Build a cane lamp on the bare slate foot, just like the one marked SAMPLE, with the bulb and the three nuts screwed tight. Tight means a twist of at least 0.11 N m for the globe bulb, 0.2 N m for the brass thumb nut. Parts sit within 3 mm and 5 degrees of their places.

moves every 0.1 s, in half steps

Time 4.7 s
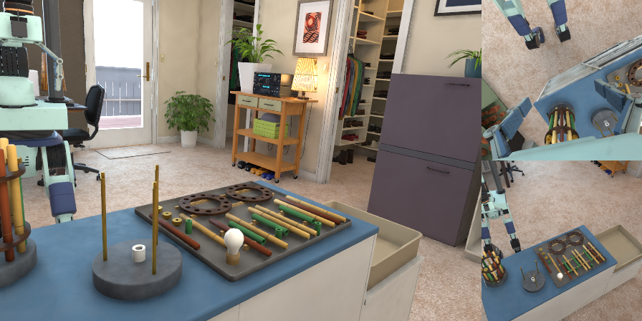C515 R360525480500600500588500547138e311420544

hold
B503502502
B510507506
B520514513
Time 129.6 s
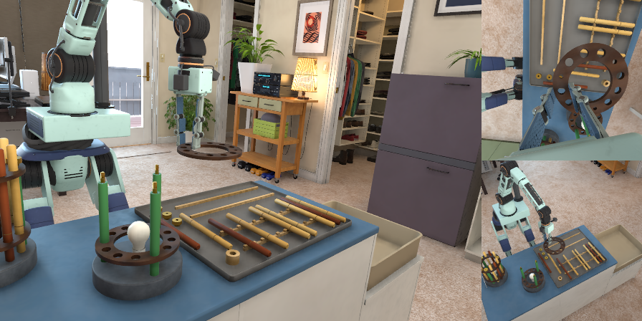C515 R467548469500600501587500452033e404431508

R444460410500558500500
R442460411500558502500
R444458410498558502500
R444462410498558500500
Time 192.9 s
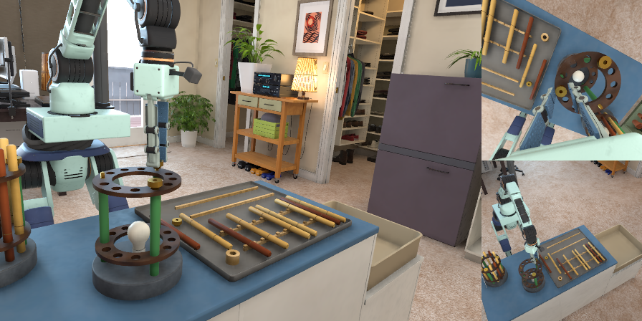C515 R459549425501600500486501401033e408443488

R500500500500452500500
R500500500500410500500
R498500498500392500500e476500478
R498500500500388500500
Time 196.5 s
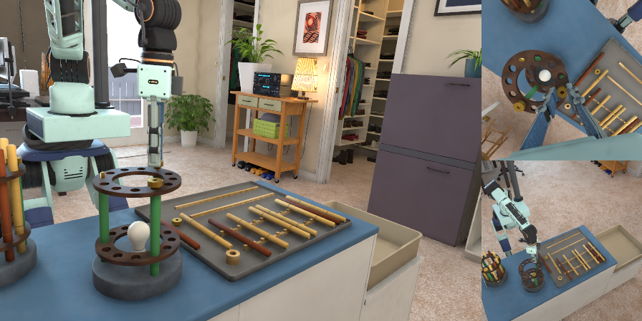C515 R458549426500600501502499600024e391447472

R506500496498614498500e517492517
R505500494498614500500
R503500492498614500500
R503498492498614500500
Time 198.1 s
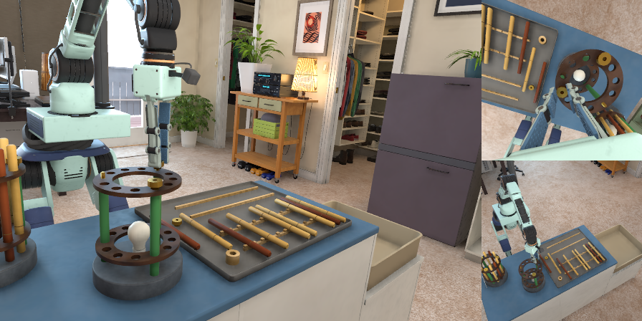C515 R460550425502600501466501406024e409443489

R494498497500566502500
R494496499500524502500
hold
hold
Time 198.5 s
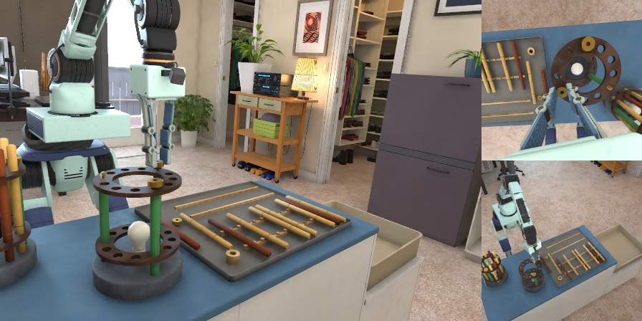C515 R460550425501600500439501420024e411444490

R498498500500500500500
hold
hold
hold
R500500500500500500500
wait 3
R500500500500500500510
R498498500500500500509
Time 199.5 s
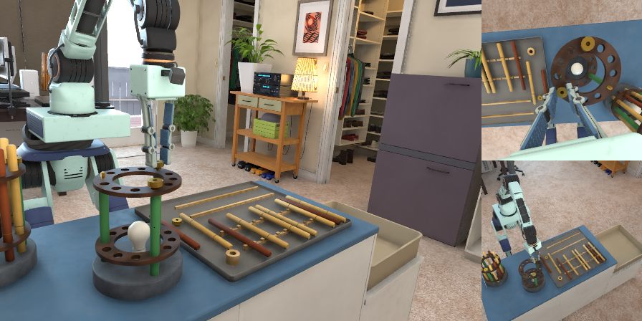C515 R460550425502600500439501421026e411444490

R498498500500498502500
R498498498
hold
R500500500500470500500
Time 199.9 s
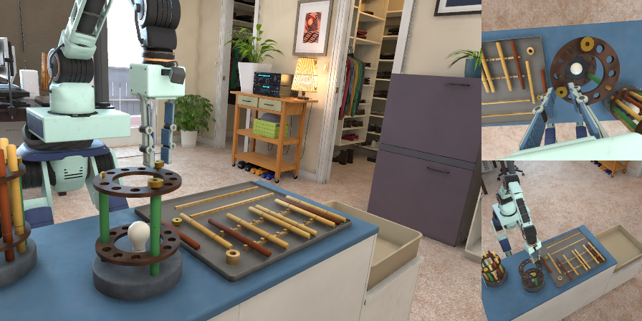C515 R459549425501600500440501420033e411444490

R500500502500426500500
R500500500500398500500
R500500500500390500500
R500500500500388500500
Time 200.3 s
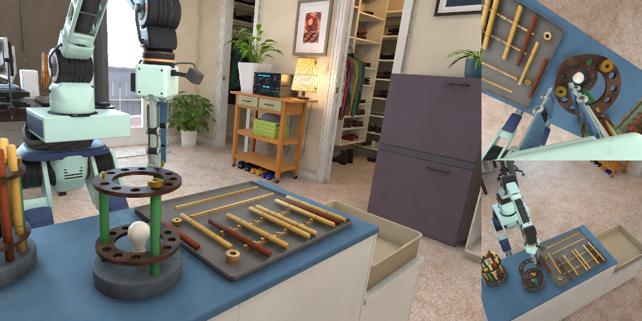C515 R459549425501600501503501400033e408443487

R500500500500388500500
R498500500500388500500
R498500500500388500500
R500500500500390500500e476502478
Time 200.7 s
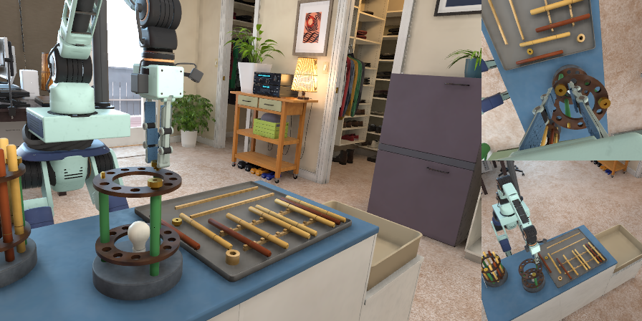C515 R459549425500600501577500437033e404443484

R500502500500390500500
R500502498500388500500
R500500500500388500500
R500500500500390500500
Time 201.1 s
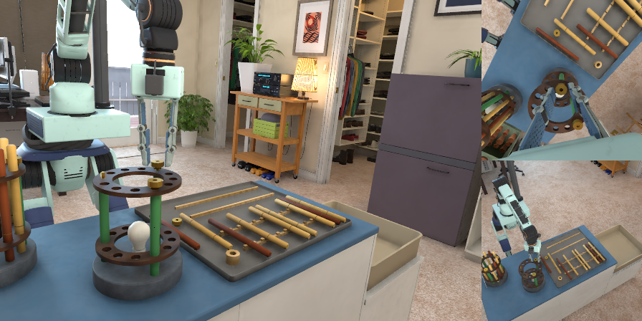C515 R459549425500600501600500505033e399444479

R500502500500388500500
R500502500500388500500e476508478
R500500500500388500500
R498500500500388500500
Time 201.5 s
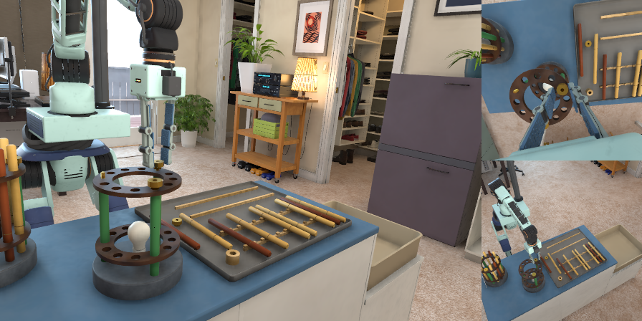C515 R459549425500600500554500584033e395446475

R500500500500388500500
R500502500500390500500
R500500500500390500500
R500500500500390502500e478516476
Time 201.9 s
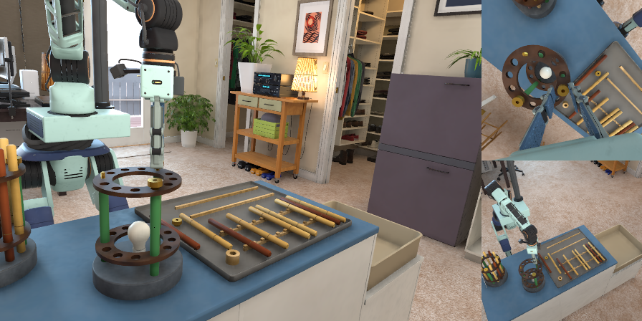C515 R459549425500600500472500596033e390448471

R500502500500390502500
R500502498500390500500
R500500500500388500500
R498500500500388500500
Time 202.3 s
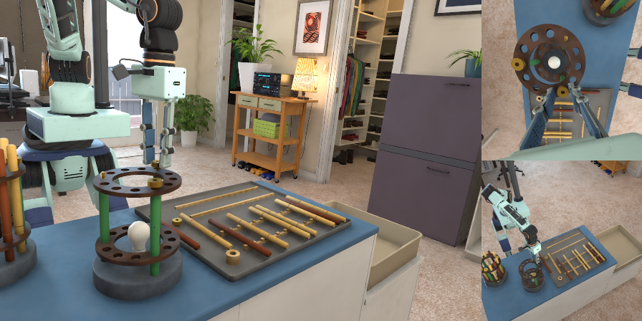C515 R459549425500600500409500542033e386451466

R500502500502390500467
R500500500502418500500
R500500500500466500500
hold
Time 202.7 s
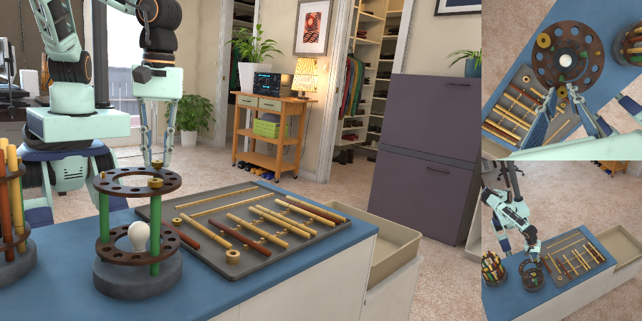C515 R460549425500600501401501486024e383454463

hold
R498500500500530500500e500498502
R498500500500576500500
R500500502500604500500
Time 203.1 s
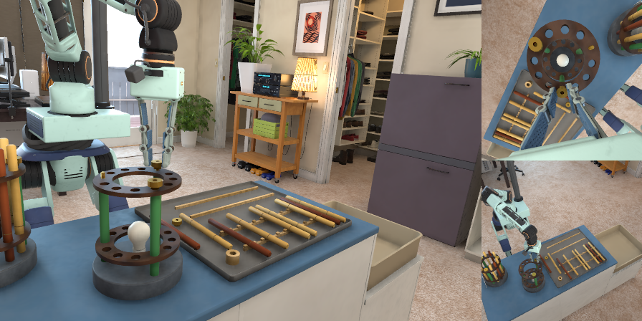C515 R459549425501600501401500513024e384453464

R500500502500612500500
R502500500500614500500
R504498500500612500500
R504498500500614500500e520488518
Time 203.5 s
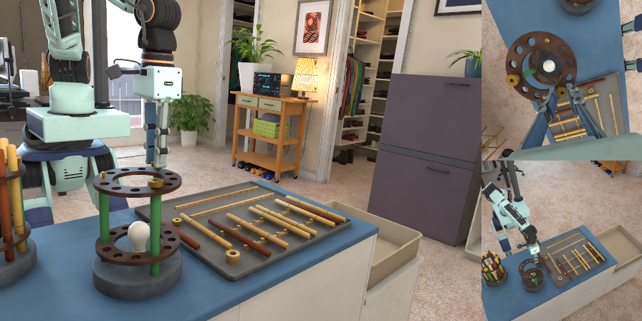C515 R459550425500600501436500577024e389449469

R506498497498612500500
R506498497498612500500
R506498496498610498500
R505498494498614498500
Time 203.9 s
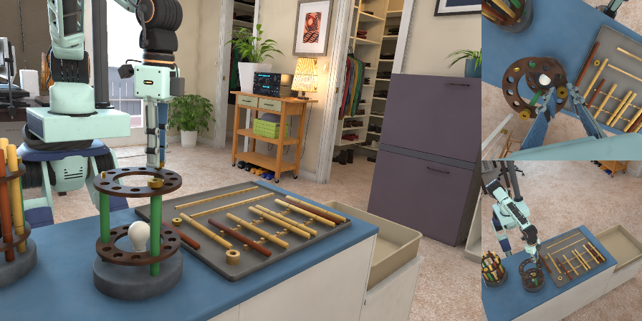C515 R459550426500600501525499597024e393446473

R505498492498614500500
R503498492498612500500
R501498492498612498500
R501498490496612500500e513492517
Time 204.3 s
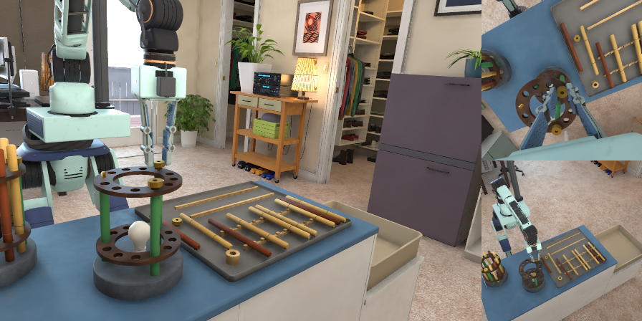C515 R459550426500600502589499545024e398445478

R499498490496614500500
R497498490498612500500
R497498490498612500500
R495498488496612502500
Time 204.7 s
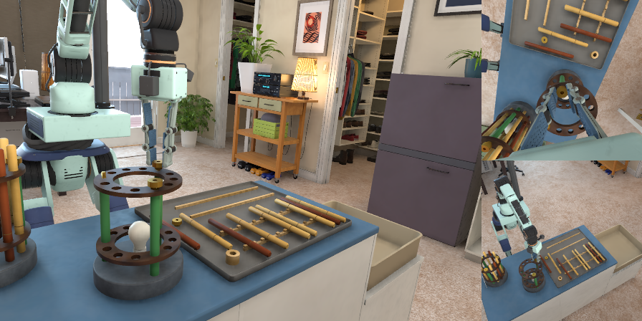C515 R460550427501600502593500462024e402444481

R495498490496614502500
R493496491498614502500
R493496491498612502500
R493496493498612502500
